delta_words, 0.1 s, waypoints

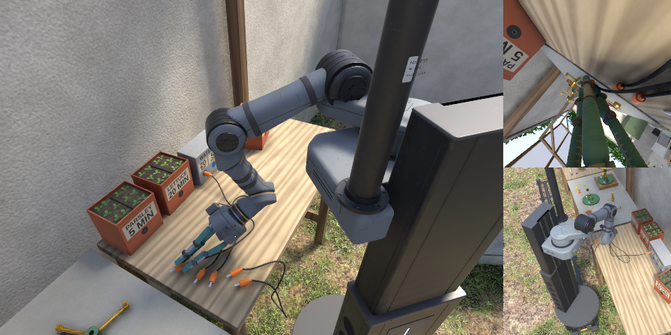R -224 746 493, -77 48 -41, 44 87 21, 18. Base. Camera 1590, -2 63 77, 100 4 0

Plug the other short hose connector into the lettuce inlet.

R up 30 away 20 tipnear 2 cw 5 close 11 B500500500
